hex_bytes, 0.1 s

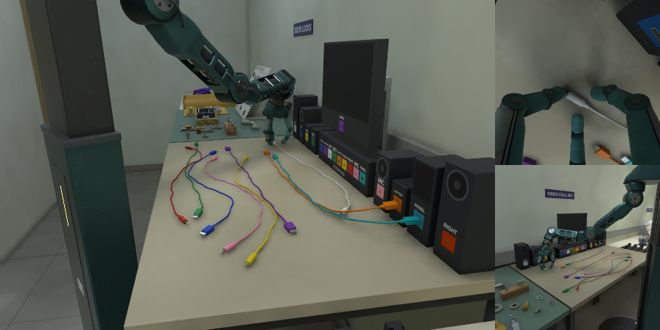R 99 338 1374, -1 100 4, 33 4 -94, 41, tips 0 -29 153, 25 14 153, -25 14 153. Base. Camera 1210, -1 30 95, 100 3 0

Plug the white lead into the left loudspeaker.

7F57F78047FF803872B83800800800800800800800800800800800800
